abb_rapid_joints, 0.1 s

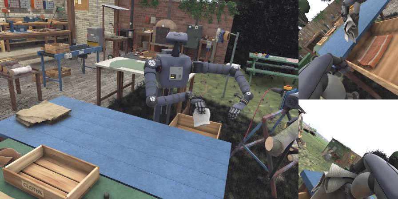R joints 47 10 -82 108 -36 -88 78, 534 78 941, 74 5 -67, 67 5 74, 6, tips 18 31 125, 22 53 126, 5 51 126, -12 47 122, -27 49 109. L joints 96 70 -122 81 -23 51 86, 521 358 882, 9 -24 -97, -35 90 -26, 52, tips 15 -13 124, 21 -80 125, 4 -81 125, -12 -81 122, -28 -83 109. Torso joints 672. Base. Camera 1848 -765 1621, -88 28 -38, 26 96 9
T_ROB_R: MoveAbsJ [46.8,9.5,-82.3,107.6,-35.6,-87.7,78.4], vmax, fine, tool0;
T_ROB_R: g_MoveTo 6.0;
T_ROB_R: Set_thumb [18.3,30.7,125.0];
T_ROB_R: Set_index [21.9,52.8,126.4];
T_ROB_R: Set_middle [5.2,50.6,126.0];
T_ROB_R: Set_ring [-12.4,47.2,121.7];
T_ROB_R: Set_little [-27.1,49.0,109.4];
T_ROB_L: MoveAbsJ [96.4,70.0,-122.2,81.3,-22.9,51.2,86.1], vmax, fine, tool0;
T_ROB_L: g_MoveTo 52.5;
T_ROB_L: Set_thumb [15.1,-13.1,123.8];
T_ROB_L: Set_index [20.9,-80.4,125.1];
T_ROB_L: Set_middle [4.4,-80.8,125.1];
T_ROB_L: Set_ring [-12.5,-80.6,122.0];
T_ROB_L: Set_little [-27.8,-83.2,109.5];
Set_torso [671.5];
Set_base [0.0,0.0,0.0];

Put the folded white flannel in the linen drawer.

T_ROB_R: MoveAbsJ [47.2,10.4,-83.0,109.4,-33.2,-83.3,77.5], vmax, fine, tool0;
T_ROB_R: g_MoveTo 0.0;
T_ROB_R: Set_thumb [20.8,77.1,100.8];
T_ROB_R: Set_index [17.7,24.2,111.2];
T_ROB_R: Set_middle [5.2,37.2,118.7];
T_ROB_R: Set_ring [-12.1,47.7,121.6];
T_ROB_R: Set_little [-27.5,49.7,109.3];
T_ROB_L: g_MoveTo 52.7;
T_ROB_L: Set_thumb [15.2,-12.4,123.9];
T_ROB_L: Set_index [20.8,-80.3,125.1];
T_ROB_L: Set_middle [4.3,-81.2,125.1];
T_ROB_L: Set_ring [-12.4,-80.8,122.0];
